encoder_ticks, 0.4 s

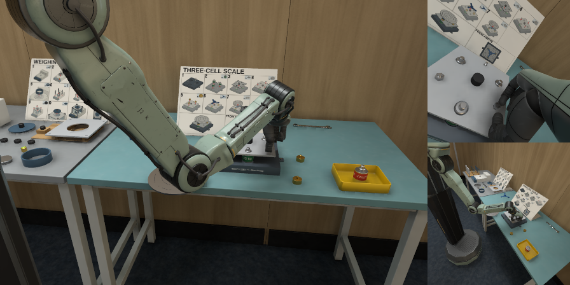R joints -9 25 90 20 -83 -32, 684 181 918, 0 0 -100, 72 69 0, 8, tips 22 38 128, 23 77 131, 8 52 89, -13 48 79. Torso joints 675. Base. Camera 19 -536 1405, 47 77 -44, 85 -52 0
1949,2336,3067,2281,1099,1686,8,22,38,128,23,77,131,8,52,89,-13,48,79,675,0,0,2048

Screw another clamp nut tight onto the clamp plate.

1933,2360,3027,2272,1118,1696,6,23,38,128,24,74,130,8,52,89,-13,48,79,675,0,0,2047
